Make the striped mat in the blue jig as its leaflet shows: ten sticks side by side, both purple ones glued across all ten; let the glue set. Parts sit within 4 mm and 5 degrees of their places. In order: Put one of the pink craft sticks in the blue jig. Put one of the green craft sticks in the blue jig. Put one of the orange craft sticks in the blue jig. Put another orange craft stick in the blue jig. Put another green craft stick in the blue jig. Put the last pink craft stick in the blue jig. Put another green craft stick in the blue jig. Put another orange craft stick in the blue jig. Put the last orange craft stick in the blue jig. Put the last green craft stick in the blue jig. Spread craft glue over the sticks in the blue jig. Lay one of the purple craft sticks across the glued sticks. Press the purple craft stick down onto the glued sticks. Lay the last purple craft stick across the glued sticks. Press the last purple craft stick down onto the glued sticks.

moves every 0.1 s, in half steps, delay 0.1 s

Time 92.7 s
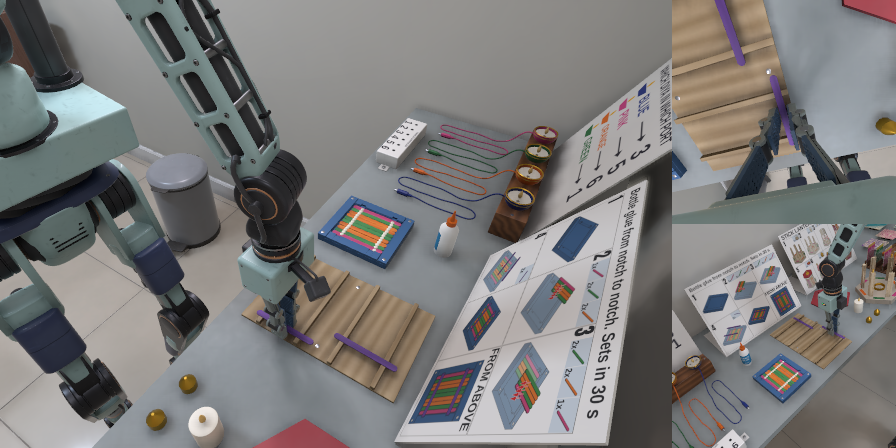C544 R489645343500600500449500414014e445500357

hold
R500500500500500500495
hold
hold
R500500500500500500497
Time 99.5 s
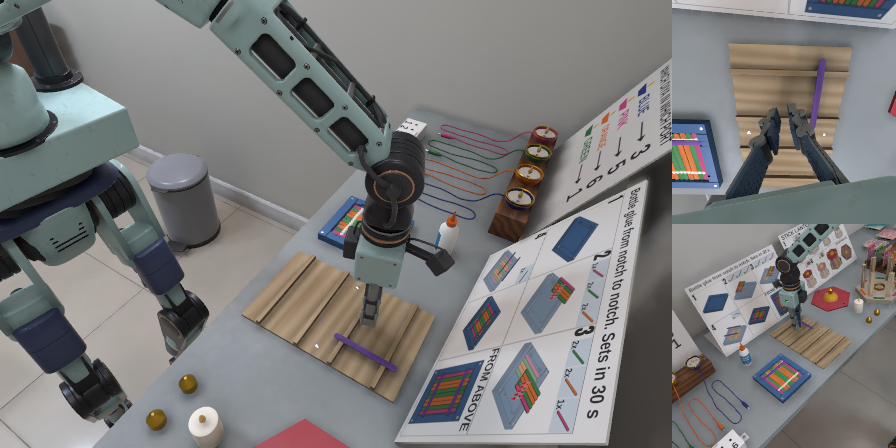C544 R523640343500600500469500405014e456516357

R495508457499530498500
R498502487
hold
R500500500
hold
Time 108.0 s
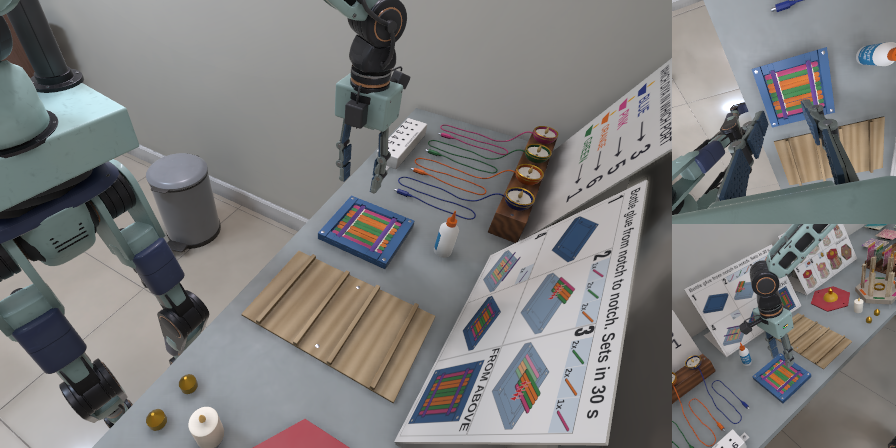C544 R520617407500600500586500449062e452500378

R500500500500500500540
R500500500500500500527
hold
hold
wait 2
R497518495500500500460
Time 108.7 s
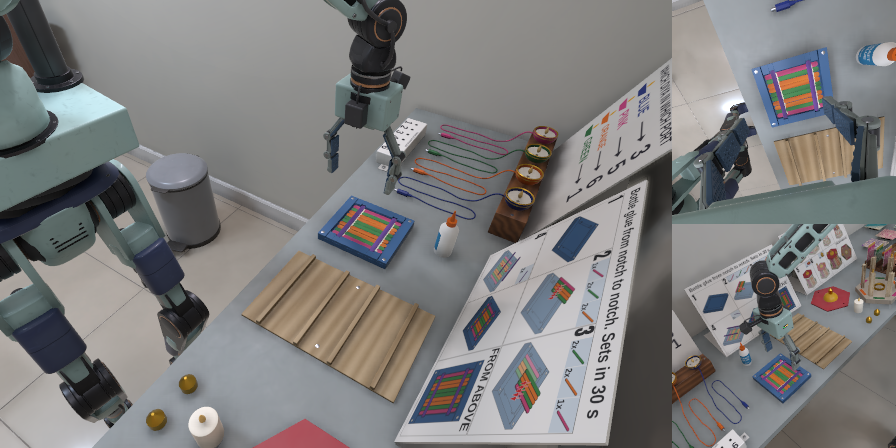C544 R520617407500600500586500449110e452500378

R495538489500500500460
R493558486500500500460
R492564484500500500460
R490568485500500500460
R489568483500500500460
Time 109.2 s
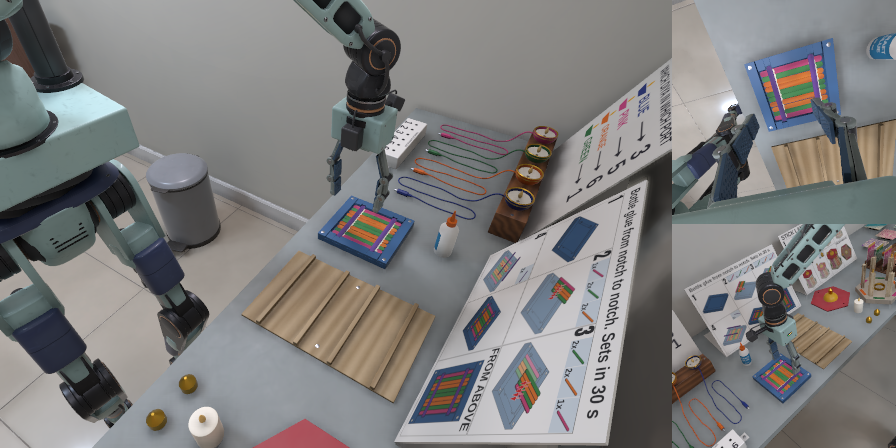C544 R519628404500600500586500449075e455504377

R491558487500500500460
R493546490499500498468
R497534495
R499524498500500500500
R500512500
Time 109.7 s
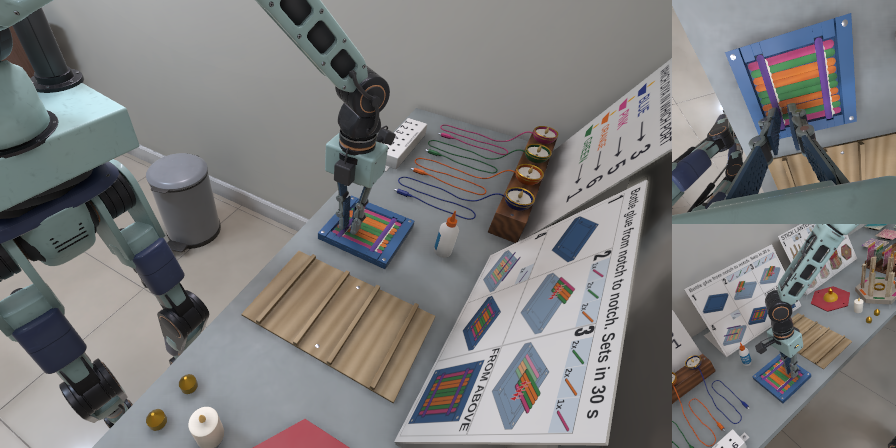C544 R517643401500600500586500449014e459512377

R500508500
hold
hold
R500492500
R500474500
R501446502
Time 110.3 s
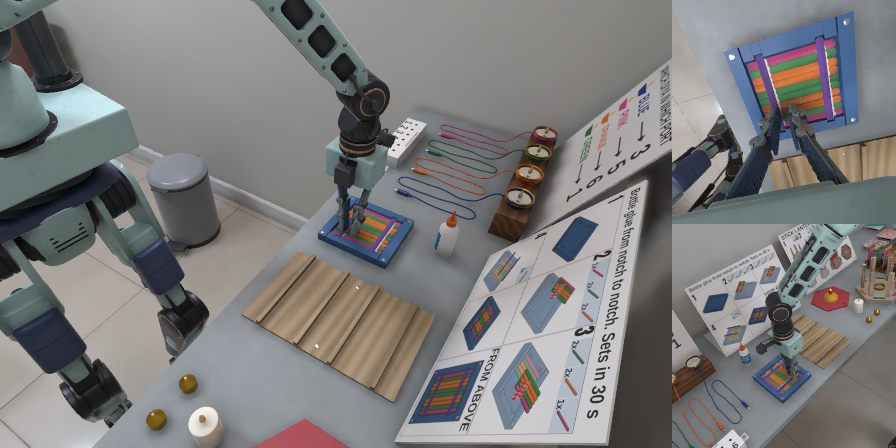C544 R517643401500600500586500449014e459512377

R500428500
R502420499
R500422500
R501430502
R500446500
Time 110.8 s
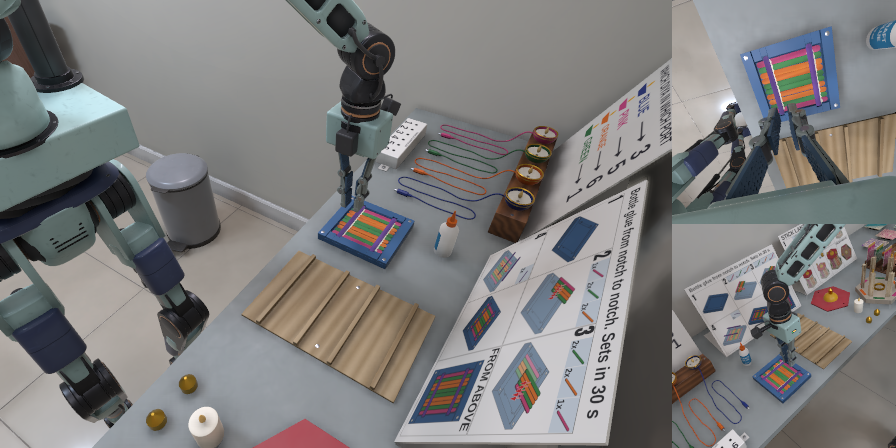C544 R517625401500600500586500449014e452501376

R500470500
R500490500
hold
hold
R500502500500500500540
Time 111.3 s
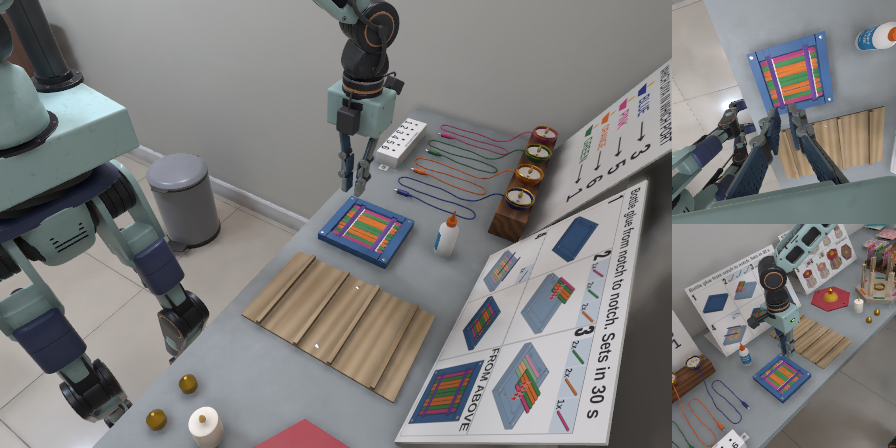C544 R517617401500600500586500449014e449497376

R500502500500500500540
R500500500500500500540
R500500500500500500540
R500500500500500500540
R500500500500500500540
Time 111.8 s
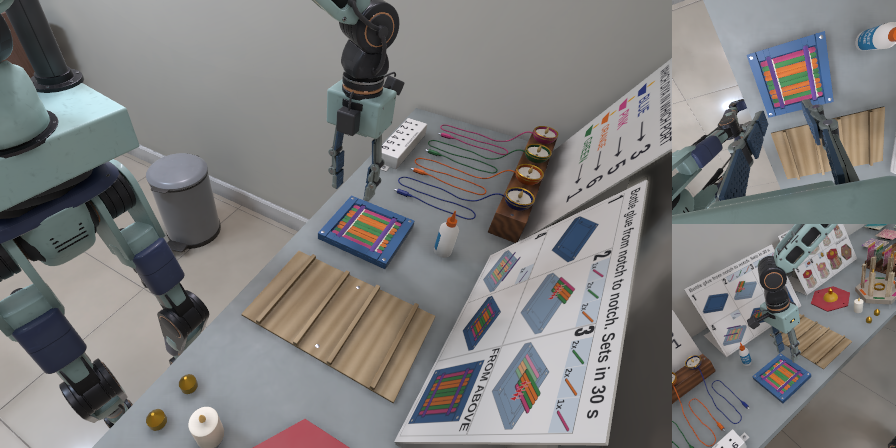C544 R517617401500600500586500449069e449497376

R500500500500500500540
hold
hold
hold
hold
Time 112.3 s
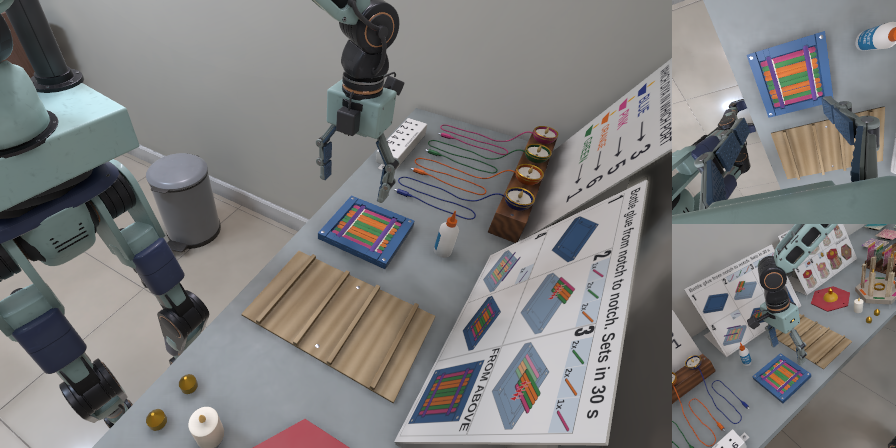C544 R517617401500600500586500449109e449497376

hold
hold
hold
hold
hold
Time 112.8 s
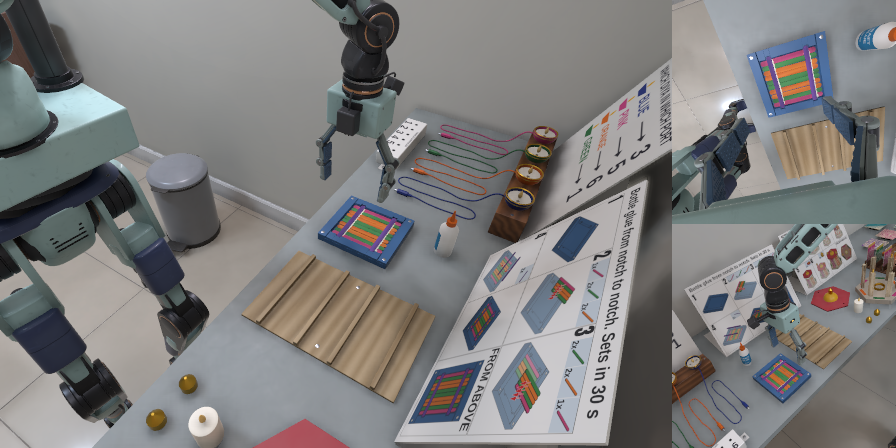C544 R517617401500600500586500449109e449497376

hold
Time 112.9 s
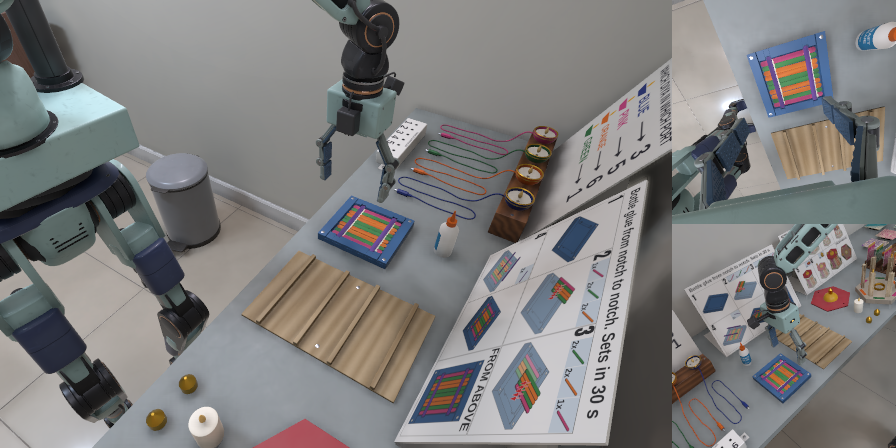C544 R517617401500600500586500449109e449497376

hold
hold
hold
hold
hold
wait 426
done
